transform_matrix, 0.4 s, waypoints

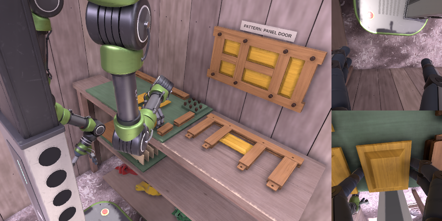R 418 11 880, 0 -3 -100, 0 -100 3, 81, tips 0 -50 146, 12 48 147, -12 48 147. L 109 221 619, -17 0 -98, -98 0 17, 126, tips 0 75 145, 12 -74 147, -12 -74 147. Base. Camera -263 -681 1574, 63 56 -54, 69 -73 5
right matrix: 1.000 -0.002 0.000 0.418 -0.002 -1.000 -0.027 0.011 0.000 0.027 -1.000 0.880; gripper: 0.081; thumb: 0.000 -0.050 0.146; index: 0.012 0.048 0.147; middle: -0.012 0.048 0.147
left matrix: -0.001 -0.985 -0.175 0.109 -1.000 0.001 0.001 0.221 -0.001 0.175 -0.985 0.619; gripper: 0.126; thumb: 0.000 0.075 0.145; index: 0.012 -0.074 0.147; middle: -0.012 -0.074 0.147
base: 0.000 0.000 0.000

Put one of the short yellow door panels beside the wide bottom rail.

right matrix: 1.000 -0.002 0.000 0.417 -0.002 -1.000 -0.027 0.010 0.000 0.027 -1.000 0.886; gripper: 0.063; thumb: 0.000 -0.024 0.142; index: 0.012 0.027 0.145; middle: -0.012 0.028 0.145
left matrix: -0.001 -0.985 -0.175 0.110 -1.000 0.001 0.001 0.221 -0.001 0.175 -0.985 0.619
